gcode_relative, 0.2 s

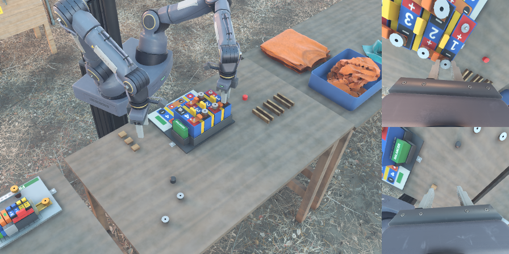R 371 -366 216, 1 0 -100, 34 -94 0, 57. L 535 3 152, 1 0 -100, -7 100 0, 26. Base. Camera 992 -1107 1213, -34 60 -72, 87 49 0

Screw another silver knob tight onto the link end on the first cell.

T2 G91 G1 X0.0 Y0.0 Z0.0 A-0.1 B0.1 C-15.5 S0.0
